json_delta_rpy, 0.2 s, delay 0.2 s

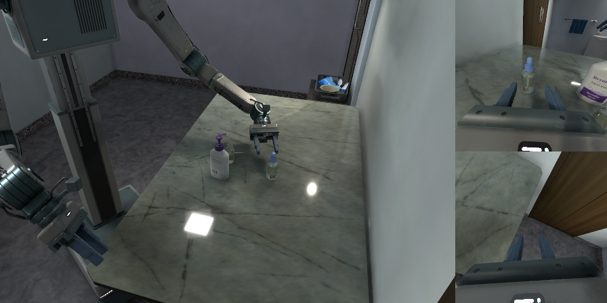R 706 -250 195, 58 36 -73, 77 -55 33, 31. L 570 451 72, 76 -59 -26, -61 -79 0, 58. Camera 1232 -351 790, -61 55 -58, 67 74 0

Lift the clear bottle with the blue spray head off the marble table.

{"left": {"position": {"x": 23.3, "y": -13.6, "z": -13.2}, "rotation": {"roll": -0.2, "pitch": 0.1, "yaw": -0.3}}}
